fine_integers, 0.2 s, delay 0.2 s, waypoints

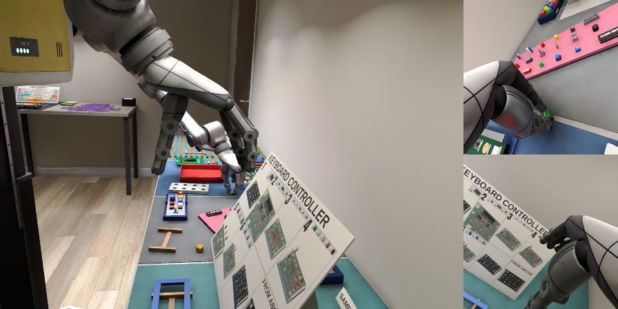R 626 -259 342, 4 2 -100, 91 41 5, 104, tips 9 -10 133, 25 112 135, 7 113 135, -11 113 131. L 539 400 21, 5 -2 -100, -91 42 -5, 3, tips 16 -36 135, 17 -63 136, 7 -48 74, -11 -44 65. Base. Camera 753 -665 480, -20 94 -28, 97 22 6
62580,-25927,34238,16962,26149,652,10370,876,-998,13307,2488,11226,13492,650,11268,13534,-1135,11308,13134,53941,40004,2094,-16734,26220,-639,269,1617,-3643,13469,1727,-6294,13552,667,-4769,7418,-1095,-4423,6533,0,0,0

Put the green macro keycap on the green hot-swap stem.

62522,-25989,34263,16948,26097,784,10370,877,-994,13308,2491,11222,13493,654,11266,13535,-1140,11305,13136,53943,40047,3495,-16732,26213,-643,0,1709,-4292,13263,1795,-5774,13402,660,-4748,7381,-1094,-4490,6443,4,-2,1
